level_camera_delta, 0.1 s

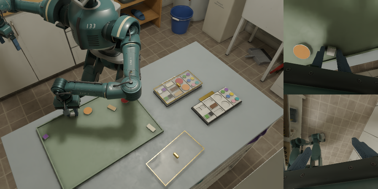R -710 788 943, 0 100 0, -88 0 47, 110. L -344 933 595, 0 100 0, -100 0 -6, 32. Base. Camera 958, 0 79 61, 100 0 0

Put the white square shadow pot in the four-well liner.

R500500500 L500500500500500500481 B500500500
